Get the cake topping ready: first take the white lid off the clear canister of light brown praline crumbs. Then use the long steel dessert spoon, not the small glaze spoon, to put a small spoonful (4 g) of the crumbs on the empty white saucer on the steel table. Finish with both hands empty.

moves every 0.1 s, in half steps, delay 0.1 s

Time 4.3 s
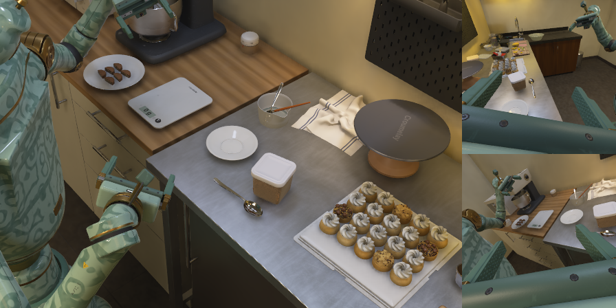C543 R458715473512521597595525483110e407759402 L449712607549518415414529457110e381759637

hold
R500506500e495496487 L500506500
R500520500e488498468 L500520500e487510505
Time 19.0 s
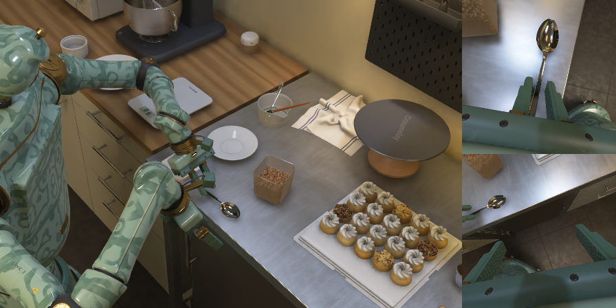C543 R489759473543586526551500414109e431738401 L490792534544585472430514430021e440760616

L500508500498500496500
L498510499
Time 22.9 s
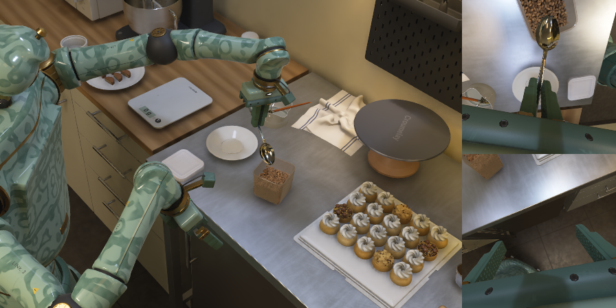C543 R489759473543586526551500414109e431738401 L520758563490599500410491458009e458716586

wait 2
L499504494502498501500
L500512490503498502500
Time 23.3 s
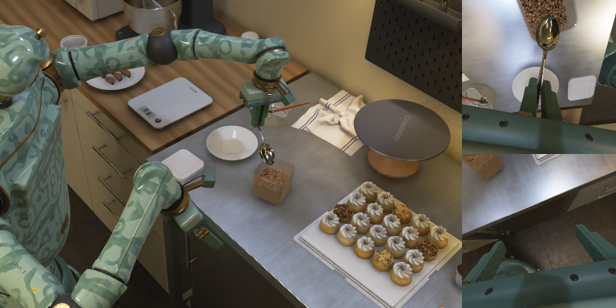C543 R489759473543586526551500414109e431738401 L520758563490599500410491458009e458716586

L500524483506496502500
L501534477506494502500
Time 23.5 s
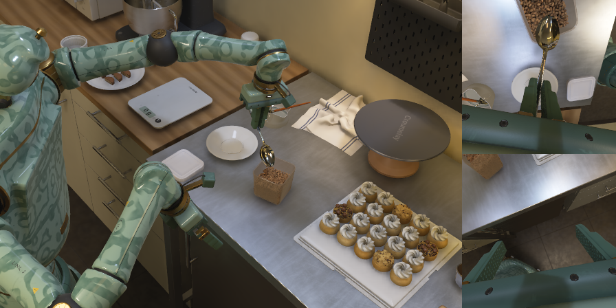C543 R489759473543586526551500414109e431738401 L520760561489599501410490457009e459717583

L504536473506494502500
L505534475506496502500
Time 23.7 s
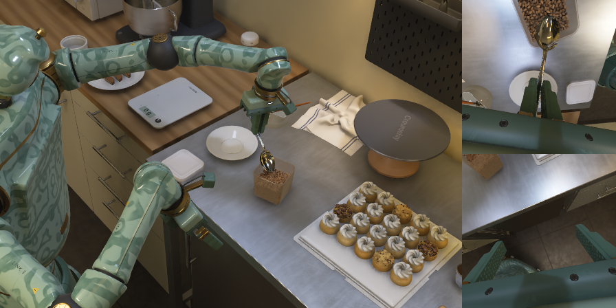C543 R489759473543586526551500414109e431738401 L520764559488599503411490454009e460719579

L507528476506498502500
L508522477
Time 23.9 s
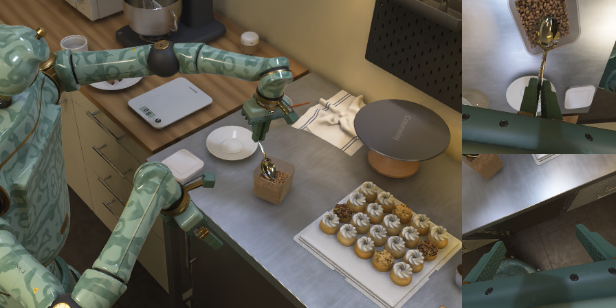C543 R489759473543586525551500414109e431738401 L521767556487599505412491453009e460720577

L508520477
L509520480
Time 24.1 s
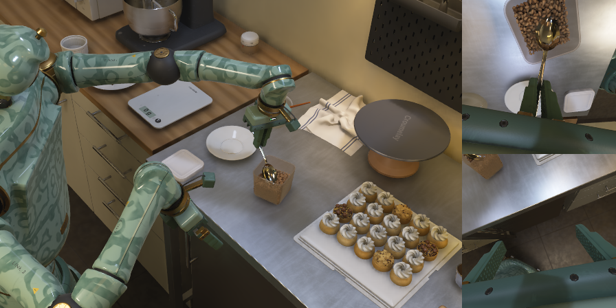C543 R489759473543586525551500414109e431738401 L522770553486599506412491453009e460723568

L506520485493500496500
L502516489484500492500
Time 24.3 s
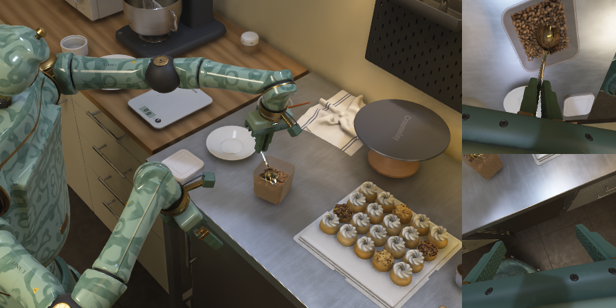C543 R489759473543586526551500414109e431738401 L523773551487599505412491453009e460724566

L500510500472500488500
L496506507464500485500
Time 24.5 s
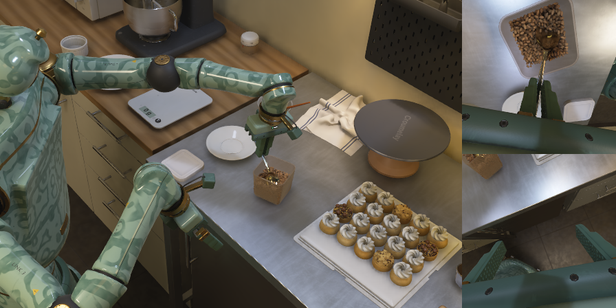C543 R489759473543586526551500414109e431738401 L524774550489599502412491453009e460725571

L492502509462500484500
L490498515462498484500
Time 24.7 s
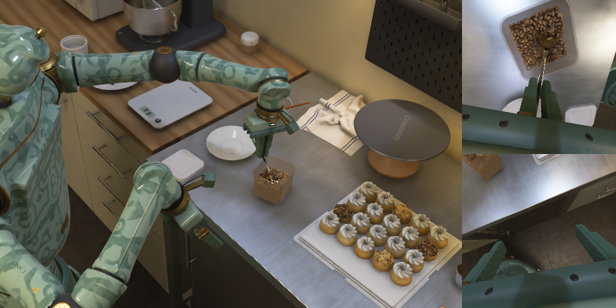C543 R489759473543586526551500414109e431738401 L524775551494599490411490455009e460727584

L489494519466498486500
L488492521470500487500e471540575
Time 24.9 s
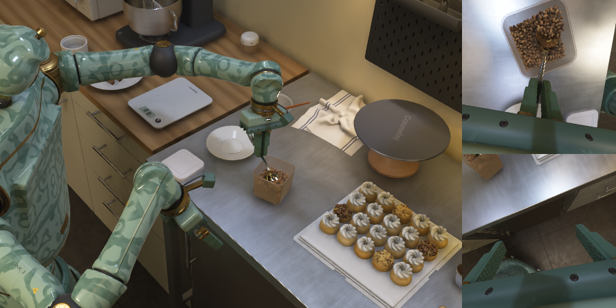C543 R489759473543586526551500414109e431738401 L523775553502597474411490456009e456733600

L488494521472500488500e471538565
L489496519472500488500e468540558
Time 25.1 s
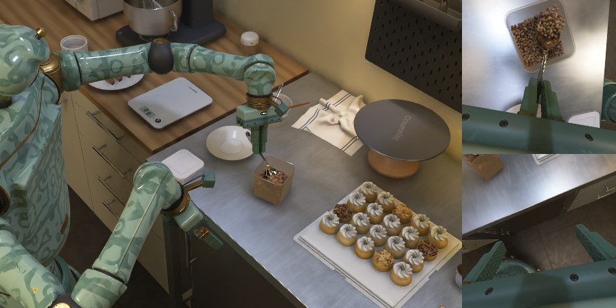C543 R489759473543586526551500414109e431738401 L522774555505594467410490457009e454735603

L490496515470500487500
L490494515470500487500
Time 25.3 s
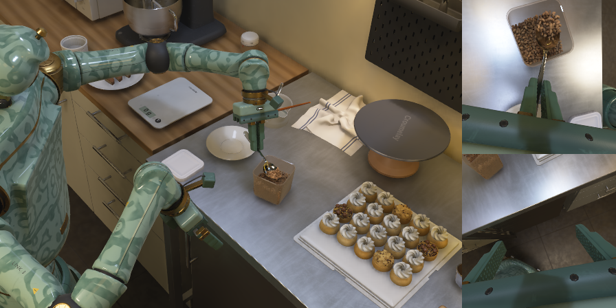C543 R489759473543586526551500414109e431738401 L521774557509590458410489458009e451739609

L487486523478498490500
L480482533487498494500
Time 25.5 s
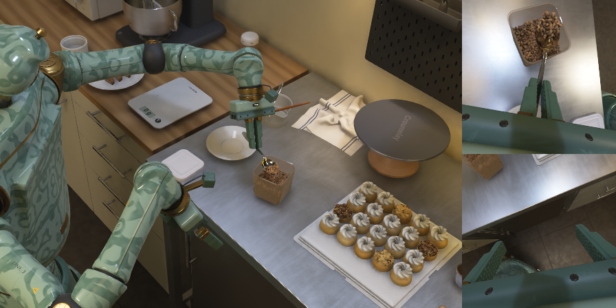C543 R489759473543586526551500414109e431738401 L520773559515583447409490459009e446744617

L471486546
L463494555499498502500
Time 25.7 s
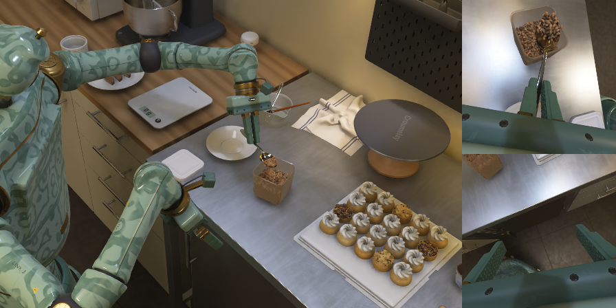C543 R489759473543586526551500414109e431738401 L518772562517581444410490458009e444744619

L459508564502496504500
L456520569503496502500
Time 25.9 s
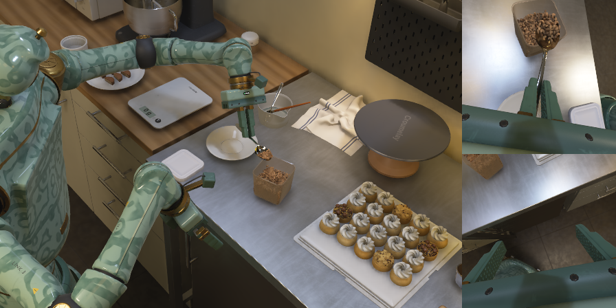C543 R489759473543586526551500414109e431738401 L514771567517581444410490458009e440744624

L453528572503496502500
L453530572503496502500
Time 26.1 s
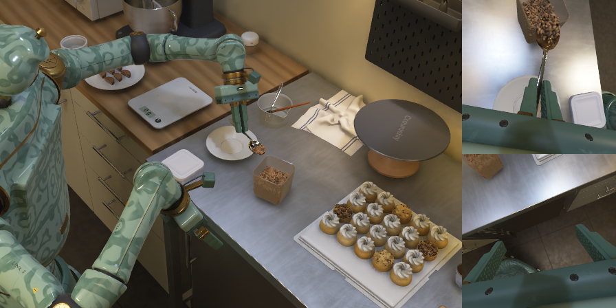C543 R489759473543586526551500414109e431738401 L509774576518582446411490456009e431745632

L455532573503496502500
L455532571502496501500
